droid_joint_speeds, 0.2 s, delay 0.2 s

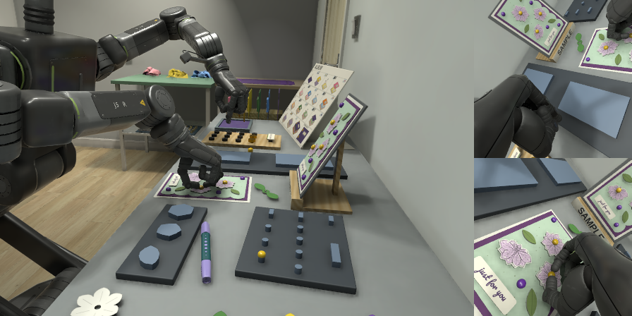R joints 94 50 -94 122 52 -61 55, 483 -120 4, 1 0 -100, 90 44 0, 2, tips 18 34 106, 19 56 108, 6 45 63, -10 43 56, -22 42 51. L joints 135 47 -124 115 88 -42 35, 503 138 113, 0 -1 -100, -82 57 0, 0, tips 21 -44 80, 18 -46 124, 7 -44 75, -10 -40 66, -22 -39 60. Torso joints 181. Base. Camera 644 -815 325, -11 94 -32, 99 13 3

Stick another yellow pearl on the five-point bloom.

[0.00, 0.00, 0.00, 0.00, 0.01, 0.00, -0.01, 0.92, 0.000, 0.000, 0.000, -0.005, 0.016, 0.000, 0.000, -0.001, 0.018, 0.002, 0.000, 0.017, -0.002, -0.002, 0.010, 0.00, 0.00, 0.00, 0.00, 0.00, 0.00, 0.00, 1.00, 0.000, 0.000, 0.000, 0.000, 0.000, 0.000, 0.000, 0.000, 0.000, 0.000, 0.000, 0.000, 0.000, 0.000, 0.000, 0.000, 0.000, 0.000, 0.00]
